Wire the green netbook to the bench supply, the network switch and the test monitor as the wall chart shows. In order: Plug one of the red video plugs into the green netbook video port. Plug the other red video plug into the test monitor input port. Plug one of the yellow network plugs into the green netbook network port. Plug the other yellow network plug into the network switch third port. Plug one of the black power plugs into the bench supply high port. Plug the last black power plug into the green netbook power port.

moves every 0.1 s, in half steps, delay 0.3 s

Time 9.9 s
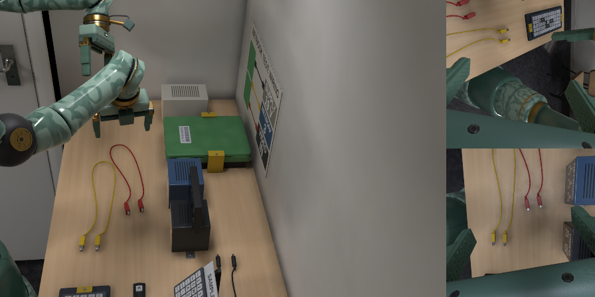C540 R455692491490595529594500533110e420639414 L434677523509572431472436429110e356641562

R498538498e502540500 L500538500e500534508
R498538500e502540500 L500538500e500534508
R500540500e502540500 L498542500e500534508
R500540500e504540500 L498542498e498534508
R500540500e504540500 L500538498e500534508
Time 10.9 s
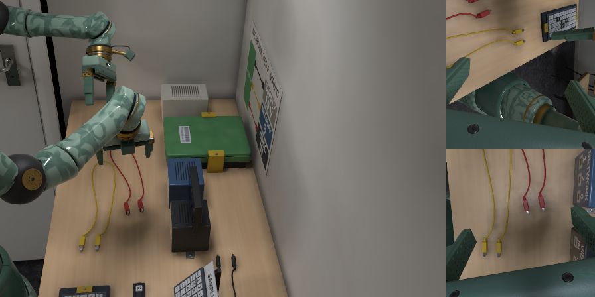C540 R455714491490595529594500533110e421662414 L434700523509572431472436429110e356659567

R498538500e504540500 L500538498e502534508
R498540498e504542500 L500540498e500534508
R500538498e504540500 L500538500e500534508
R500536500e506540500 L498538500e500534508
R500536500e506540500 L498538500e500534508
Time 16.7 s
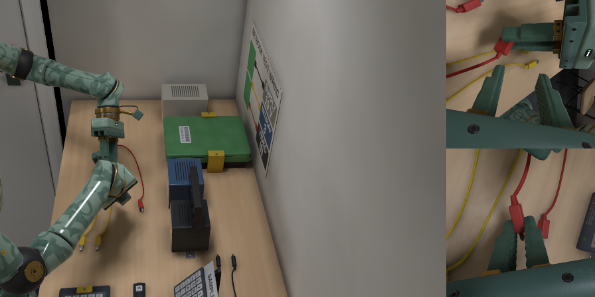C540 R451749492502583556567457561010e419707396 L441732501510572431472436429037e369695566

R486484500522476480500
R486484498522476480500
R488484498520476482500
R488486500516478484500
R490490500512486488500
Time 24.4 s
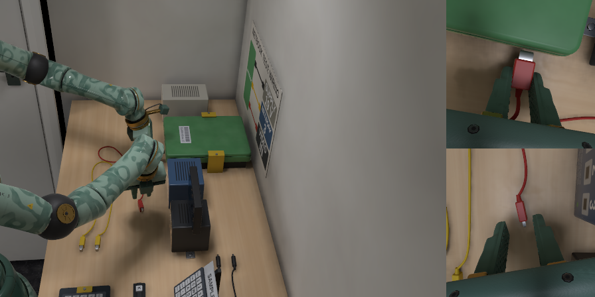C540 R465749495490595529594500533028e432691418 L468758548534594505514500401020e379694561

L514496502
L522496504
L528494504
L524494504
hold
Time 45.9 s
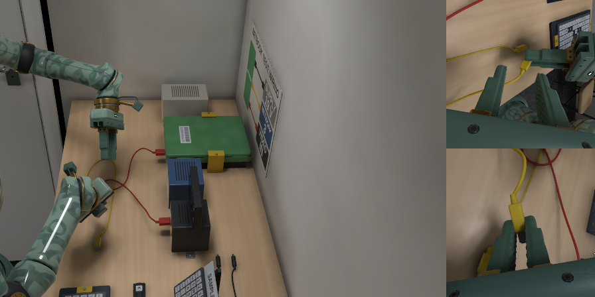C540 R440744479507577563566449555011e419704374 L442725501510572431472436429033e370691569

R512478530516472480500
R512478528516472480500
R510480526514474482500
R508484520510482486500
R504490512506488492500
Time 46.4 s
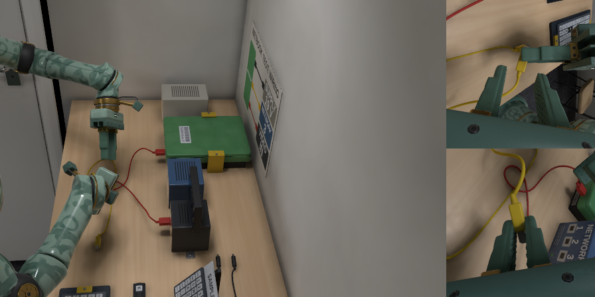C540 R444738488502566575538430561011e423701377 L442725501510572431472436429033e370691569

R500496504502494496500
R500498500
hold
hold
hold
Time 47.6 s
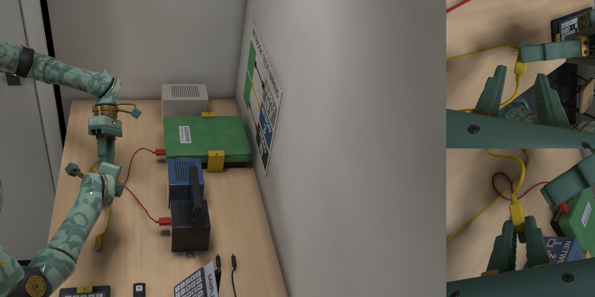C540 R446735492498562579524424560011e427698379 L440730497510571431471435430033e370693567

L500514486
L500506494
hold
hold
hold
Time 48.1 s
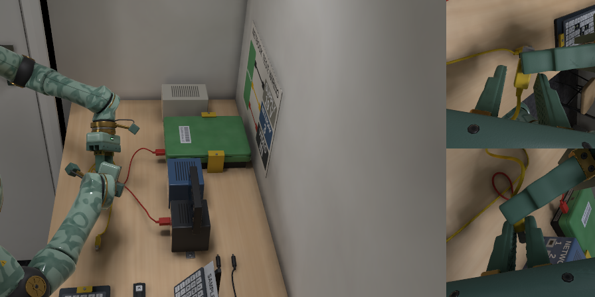C540 R446735492498562579524424560011e427698379 L440737491510571430470435430033e370698562

L500498500500500500467
hold
L500500500
hold
R498498500500500500514
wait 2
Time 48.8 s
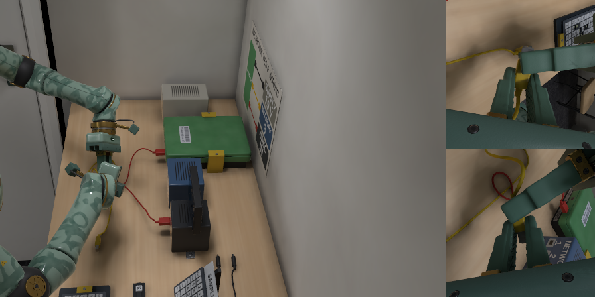C540 R446735492499562579524424560011e427698379 L440737491510571430470435430014e370698562

hold
R500498498
R500492490
R498484480
R500472464
R500464454e498484454 L500498502
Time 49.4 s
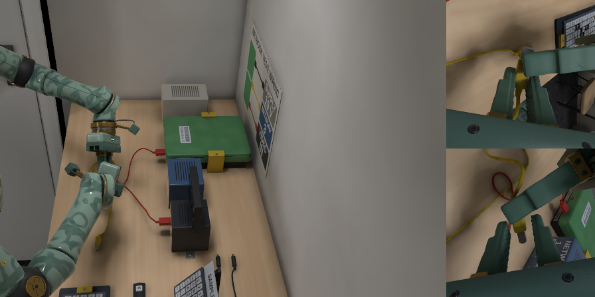C540 R446735492498562579524424560025e427698379 L440737491510571430470435430014e370698562

R500468460 L504500512504498498500
R500476468500500502500 L508500528508494498500
R500480466498504504500 L516500556516488498500
R498484462494510508500 L523502578524484498500
R498498468490518514500 L527502592528482498500e494476524
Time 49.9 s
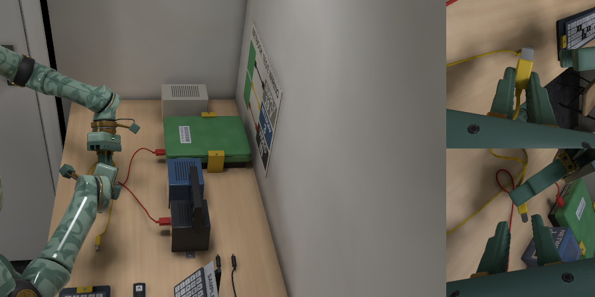C540 R446727482499562579524424560025e427695370 L441737493511572432471437428014e370698563

R498512478488524516500 L529502598528480496500
R494522484486526518500 L529502602530478496500
R494526486484526520500 L529500604530478496500
R494526486484528520500 L529500604530478496500
R494526484484528520500 L529500604530478496500
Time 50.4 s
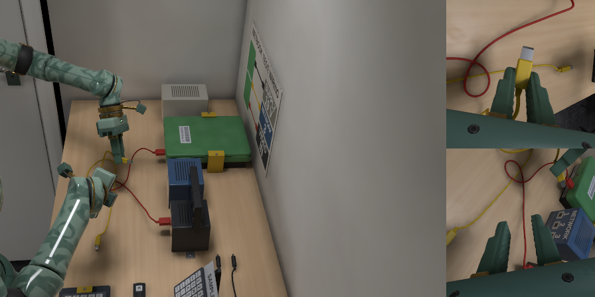C540 R445727474503568574541432561025e426692363 L448738516523585453483456412014e368692569

R494526484484528520500 L527498604530478496500
R494524486484526520503 L527498600530480498500
R494524486484526520500 L525498596528480498500
R494526484484528520500 L523498588526482496500
R494524484484528520500 L515498564520486496500
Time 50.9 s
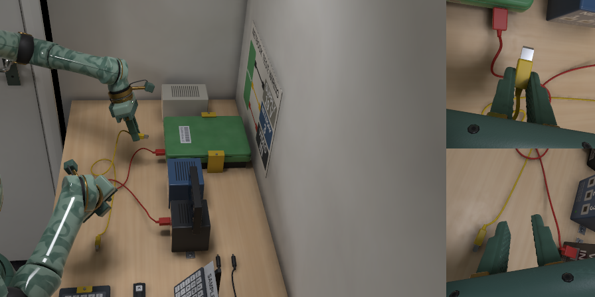C540 R444734470507579561568451555025e425694365 L456738545532593484501482402014e368686574

R492524484484528520500 L510498538512492498500
R492524484484526518500 L504498516506496500500
R492524484486526518500
R494524484486528520500 L500500498
R492524484484528520500
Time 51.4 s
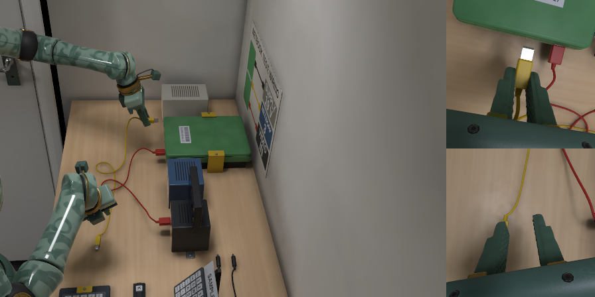C540 R442741465505588547588473540028e425696368 L460737563534594504513500401014e370683575

R492522486484526518500
R492520488486522516500
R494514490490516512500
R496508492494510508500
R498504496496506504500
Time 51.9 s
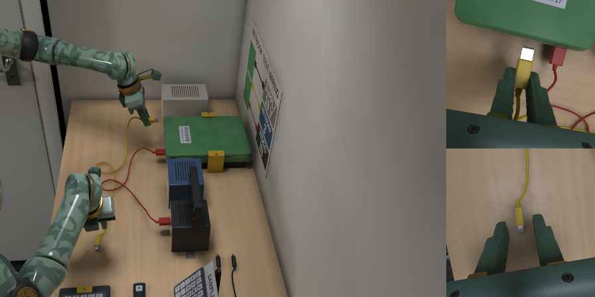C540 R440748461499594534598494518028e426697371 L461738563534594505514500401014e371683574

hold
hold
L500516500
L500536498500500498500
L500558498502500496500
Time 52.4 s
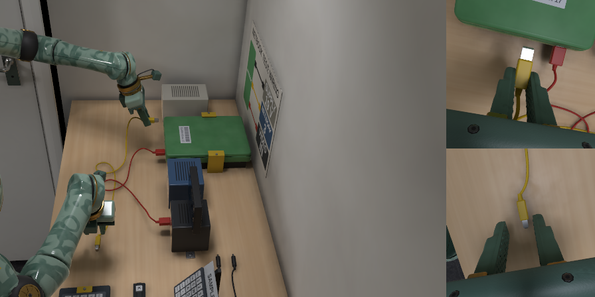C540 R440750460497595530599500511028e426697373 L461738562534594505514500401014e371683574

L500572498502500496500
L504566500
L508550500
L510528502500498498500
L510512502
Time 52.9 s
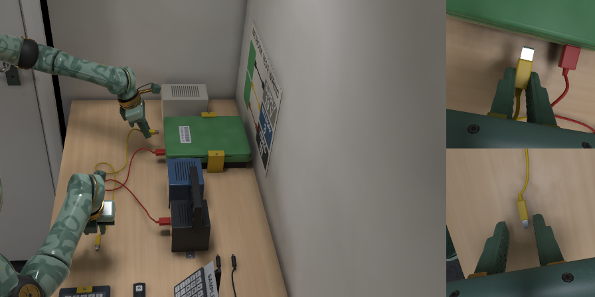C540 R440749460497595530599500511028e426697373 L461751562536593505514500401014e371688571

hold
L502500500
hold
hold
hold
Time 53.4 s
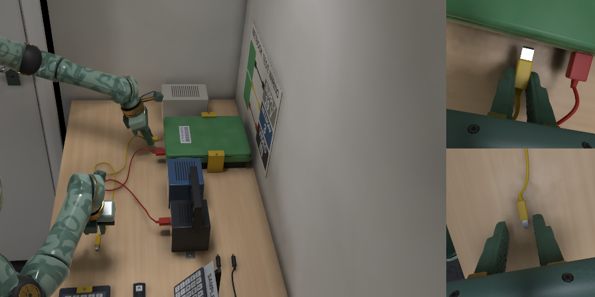C540 R440749460497595530599500511028e426697373 L463757563536593505514500401014e373691568

hold
L504502500
L510504502
L510504502
L508502502
L506502500
L506500500
L512498502
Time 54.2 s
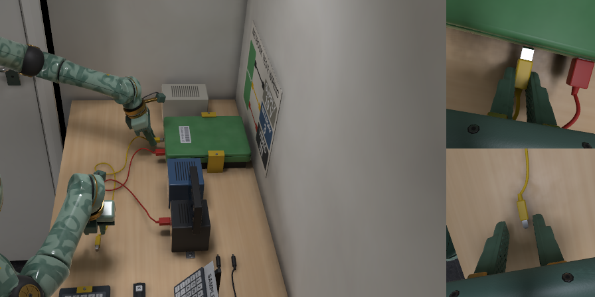C540 R440750460497595530599500511028e426697373 L465758563536593505514500401014e374691567

L520496502
L526494504
L528494504
L524494504
L520494504502500494500
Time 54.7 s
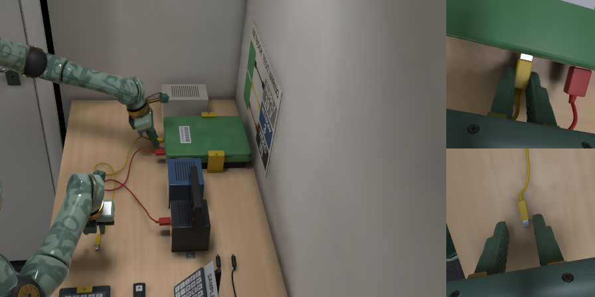C540 R440749460497595530599500511028e426697373 L467758563535593505514500401014e377691565

hold
hold
L506496502
L496498500
L494498500
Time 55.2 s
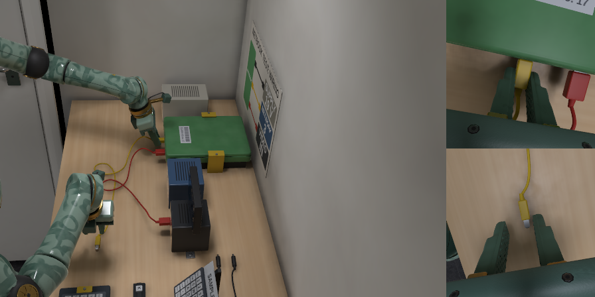C540 R439749460497595530599500511028e426697373 L468758563535594505513501401014e379691564

hold
hold
hold
R500508500 L496496498500500500516
R498520500
R498532500 L492488498
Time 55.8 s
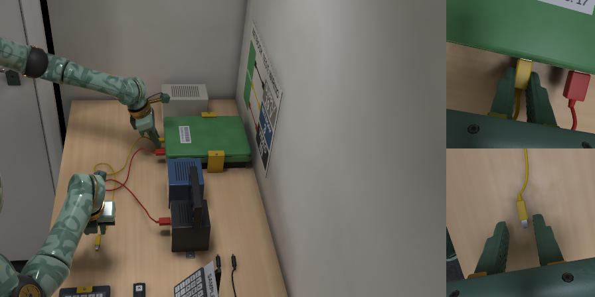C540 R440750460497595530599500511028e426697373 L468758563537593506514501401014e377691565

R500542502502502500500 L492478500
R502548502 L488466500
R502546500e480520508 L482456494498500500500
R500536500 L482466472492504502500
R498524500 L486480448486510504500
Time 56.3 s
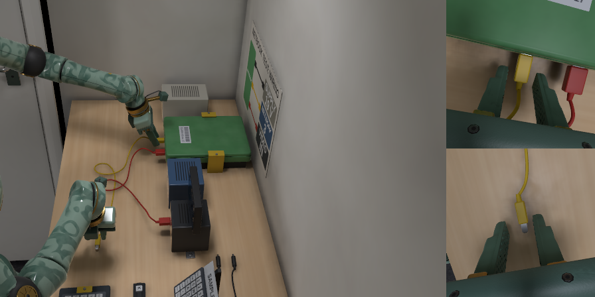C540 R440756461497595531599500511028e424699374 L467756563537593506514501401030e376691566

R500510500 L487482418480516504500
L483478394472520504500
L481476384468522506500
R500500500 L481474382468524506500
L481474382468524506500
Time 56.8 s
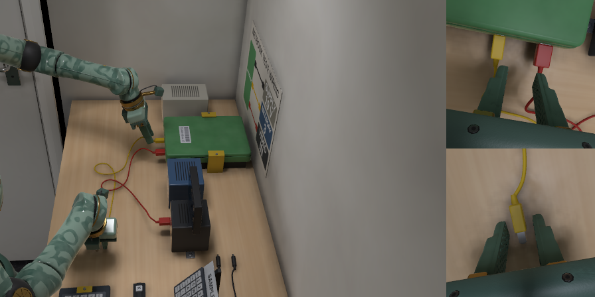C540 R440765461497595531599500510028e420702375 L463747552535593495507491401030e373689569

L479474382468522506500
L479472382468522506500
L479472382468524506500
L479470382466524504500
L479472388468522504500
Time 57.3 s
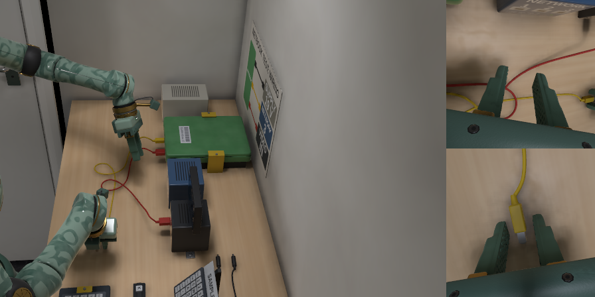C540 R440765461497595531599500510028e420702375 L458741521526588462488463408030e375691566

L483478410476518504500
L489482440482512504500
L494490470490506502500
L498496490
hold
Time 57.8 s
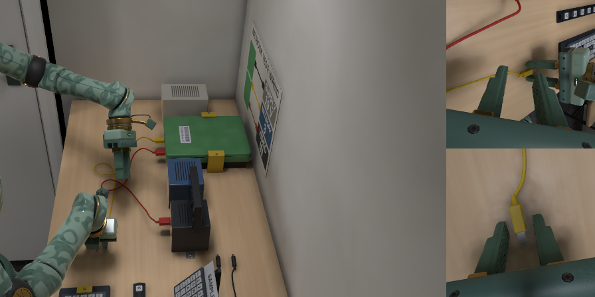C540 R440765461497595531599500510028e421702375 L452734491512575435473439425030e380696558

hold
R500500500500502500471
hold
hold
hold
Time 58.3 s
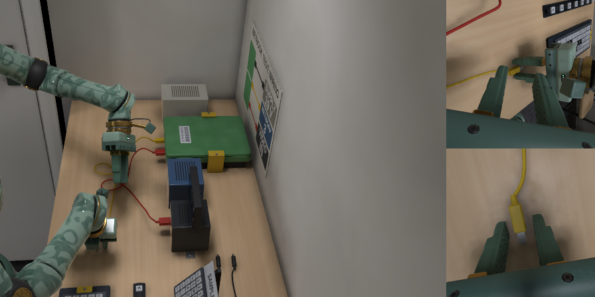C540 R440765461497595531599500510028e420702375 L451732487510572432472436428030e381696557

hold
R500490500
R500478500500498500500
R502464500500496498500
R504456504504492494500
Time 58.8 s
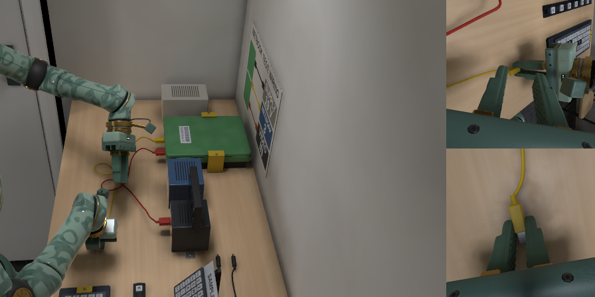C540 R440765461497595531600500509011e420702375 L452732487510572432472436428030e381696557

R508462510508484490500
R512474514512478486500
R514482516514474482500
R516486516516472480500
R514486516518472478500
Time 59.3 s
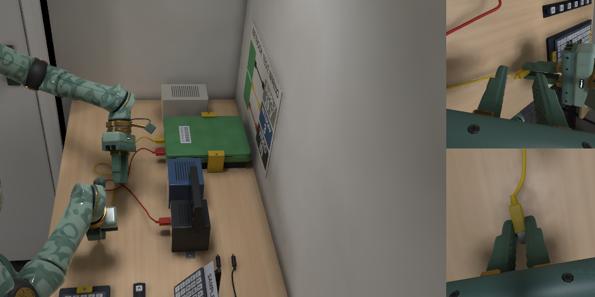C540 R442756462500594534598494518011e423700374 L452732487510572432472436428030e381696557

R514486516516472478500
R516486516516472480500
R516486516516472480500
R514486516516472480500
R514486518516472480500
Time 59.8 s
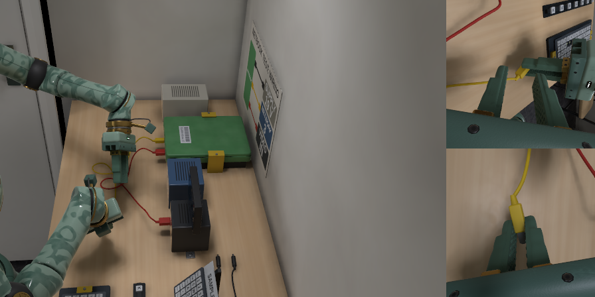C540 R446752467506587548587471541011e423699371 L451732487510572432472436428030e381696557

R514486518516472480500
R514484516516472480500
R512484514518472480500
R512486514516472478500
R512486516516472478500
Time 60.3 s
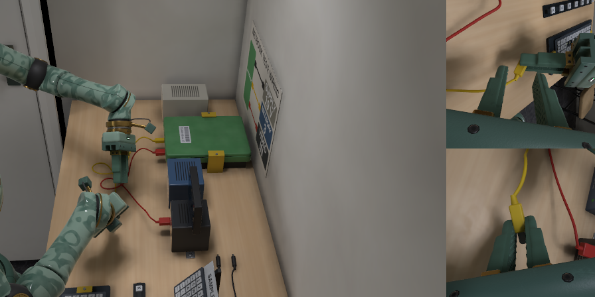C540 R450748471507578562566450556011e423697369 L452732487510572432472436428030e381696557

R512484516516470480500
R512484516516472480500
R510486514514476482500
R506490510510482486500
R504494506506488492500
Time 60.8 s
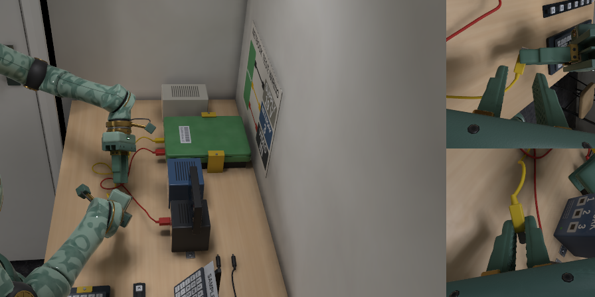C540 R454744476502567575538430561011e426695368 L452732487510572432472436428030e381696557

R502496502
hold
hold
hold
hold
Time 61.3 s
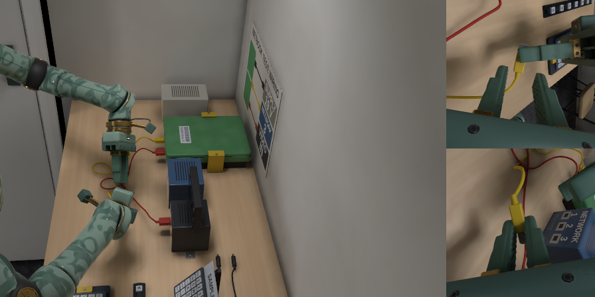C540 R455742478498561579524424560011e427694370 L452732487510572432472436428030e381696557

L496508494
L494518484e494516484
L492532474498502500500
L490540468
L492540466
L498532470
L500522478
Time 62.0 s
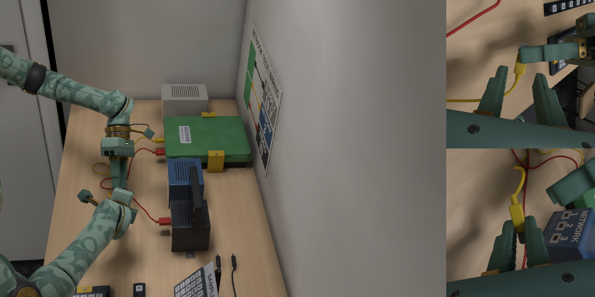C540 R455742478498562579524424560011e427694369 L451736484510572431471435429030e380699554

L500514486
L500506494
L500500498
hold
hold
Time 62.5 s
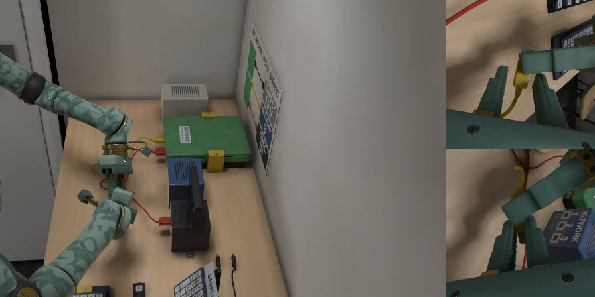C540 R455742478498562579524424560011e427694370 L450744477509572431471435429030e380703548

L500500500500500500470
hold
hold
hold
hold
hold
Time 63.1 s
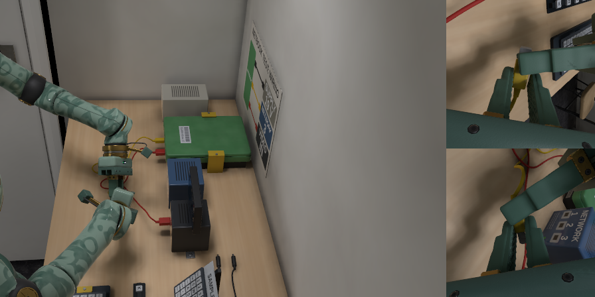C540 R456743478498561579524424560012e427695370 L450744476509571430471435430017e380703548

R498498500500498500514
hold
R498498498500500500500
hold
hold
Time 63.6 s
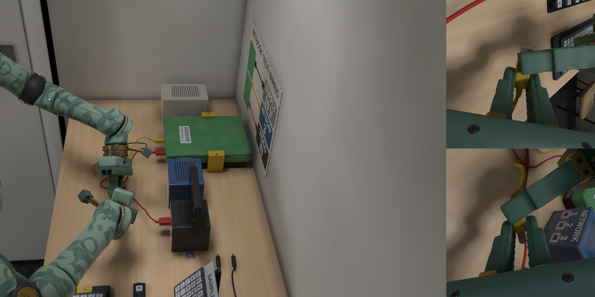C540 R456742478498561579524424560026e427694370 L450745477509571431471435429014e380703548

R500492492
R500484480
R500472464
R500464454
R500468460 L502498504504498498500
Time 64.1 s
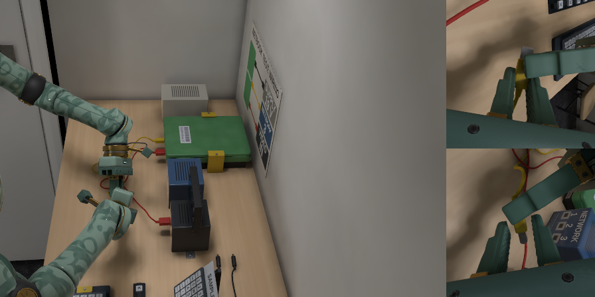C540 R455742477498562579524424560025e427694369 L450745477509572431471435429014e380703548

R498476468500500502500 L508496510508494498500
R498476464498504504500 L516494518516488498500
R498474456496510508500 L522494526522484498500
R498482456492518512500 L524492532528482496500
R496492464488526516500 L526490534530480496500
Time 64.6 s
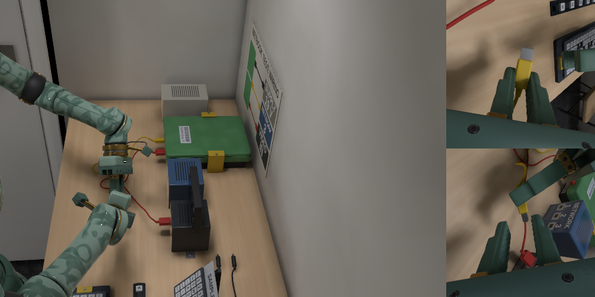C540 R456734467498562579524424560025e426689359 L451744478511573433472438427014e381703548

R494498470486528518500 L528490536530480496500
R494502470486528518500 L528490534528480496500
R494502468486530518500 L528490534528478496500
R492502470486530520500 L526488534530478496500
R492500470486528520500 L526488536530480496500
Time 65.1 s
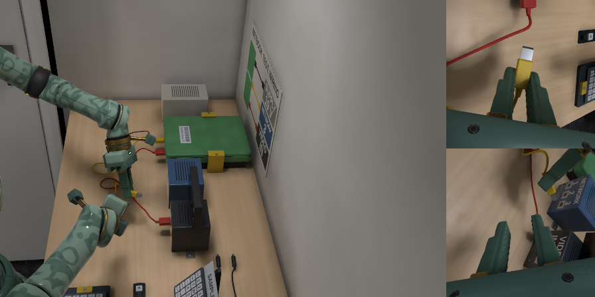C540 R455730456505568573544433560025e424683350 L458742486523587456485459410014e385698551

R492500470486528518500 L526488536528480498500
R492502470486530518500 L524488534528480498500
R492502470486530520500 L522488530526482496500
R492502468486528520500 L516490522520486496500
R492502468486528518500 L508494514512492498500
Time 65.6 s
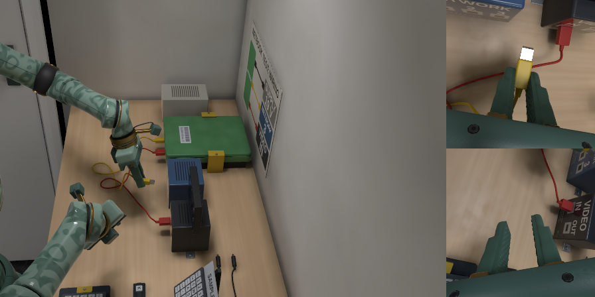C540 R453731448511578561570450551025e423680346 L465739496532594487503485401014e392694549

R490500470486528518500 L502498506
R490500470486530520500
R490500468486530520500 L500498500500500500500
R490500468484528518503
R490500468484528518500
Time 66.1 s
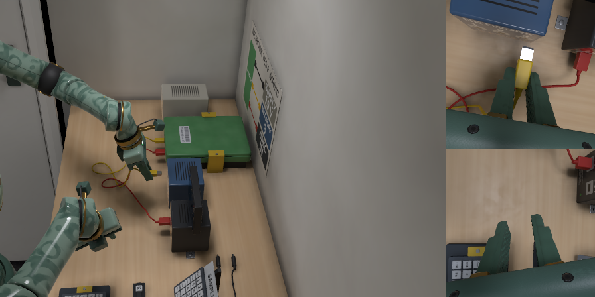C540 R451731439511587548589470534025e423677344 L469738501534594505513500401014e395693546

R490500470486528518500
R490500470486528518500
R490500474488526518500
R492500480492518512500
R496498488494510506500
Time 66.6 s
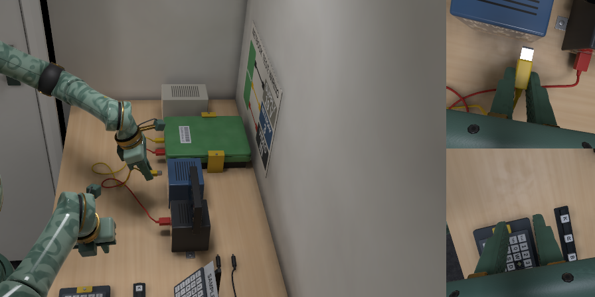C540 R448732430507594533599490509028e424674343 L469737501534594505514500401014e396693546

R498498494496504504500
hold
hold
L500516500
L500536500
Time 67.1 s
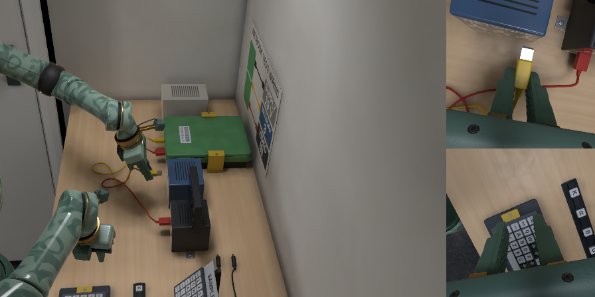C540 R447731426501597526600500495028e424672343 L469737501534594505513500401014e396693546

L500558498
L500572498500500500500
L504564502
L508548502500500500500
L510528502
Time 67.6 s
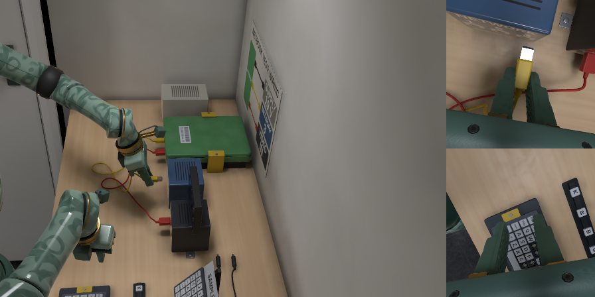C540 R447731426501597525600500495028e424672343 L469745501534594505513500401014e394695544

L510512502
hold
hold
L500500502
hold
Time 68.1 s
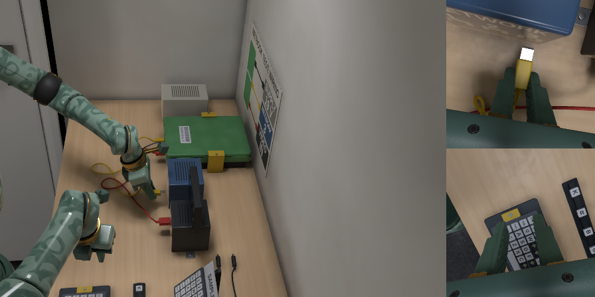C540 R447731426501597525600500495028e424672343 L472757502534594505514500401014e394697541

hold
hold
L502500500
L508504500
L510504500
L506504502
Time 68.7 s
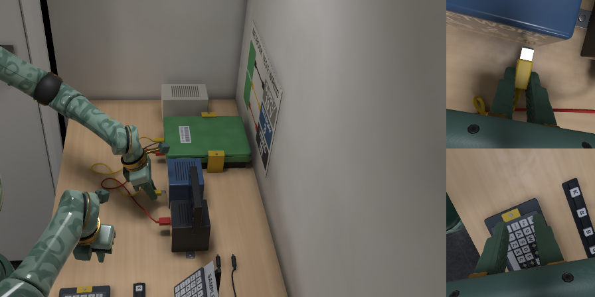C540 R447731426501597525600500495028e424672343 L472757502534594505514500401014e394697541

L504502502
L506502502
L512498502
L520498504
L526496506
